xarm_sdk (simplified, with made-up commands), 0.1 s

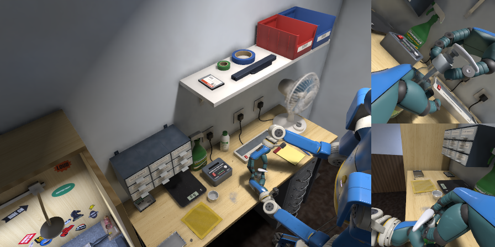R 452 -82 877, -28 49 -83, 87 49 0, 21, tips 15 29 124, 21 65 125, 5 65 124. L 456 -139 811, 4 -100 -3, -100 -4 8, 0, tips 13 -42 122, 19 -35 76, 5 -33 74. Base. Camera 316 782 1975, 39 -64 -66, -89 -45 -9
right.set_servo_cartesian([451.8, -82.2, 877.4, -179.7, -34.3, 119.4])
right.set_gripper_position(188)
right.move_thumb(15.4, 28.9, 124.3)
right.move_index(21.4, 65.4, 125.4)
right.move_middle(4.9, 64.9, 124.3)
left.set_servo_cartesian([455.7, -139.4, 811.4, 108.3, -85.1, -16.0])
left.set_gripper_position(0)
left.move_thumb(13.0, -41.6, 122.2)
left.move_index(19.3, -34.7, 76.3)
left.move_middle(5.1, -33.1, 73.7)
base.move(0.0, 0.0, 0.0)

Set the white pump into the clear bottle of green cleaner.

right.set_servo_cartesian([453.2, -82.0, 875.0, -179.4, -34.3, 119.4])
right.set_gripper_position(60)
right.move_thumb(18.4, 50.1, 117.2)
right.move_index(19.9, 49.5, 120.3)
right.move_middle(4.4, 58.2, 121.7)
left.set_servo_cartesian([456.6, -139.7, 811.0, 109.0, -84.9, -16.8])
left.move_thumb(13.1, -49.7, 120.0)
left.move_index(19.1, -33.8, 70.8)
left.move_middle(5.7, -33.5, 69.3)
